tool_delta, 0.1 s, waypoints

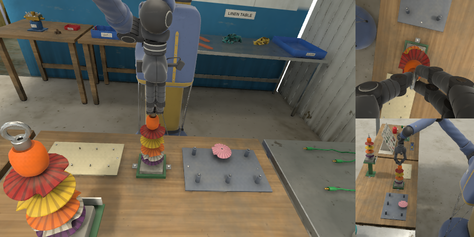R -45 358 531, 0 100 1, 19 1 -98, 0, tips 0 -11 176, 15 10 178, -15 8 178. Base. Camera 655, 5 60 80, 100 -9 0

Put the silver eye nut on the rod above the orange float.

R499500500499500493500t500499500i500501500m500502500 B500500500
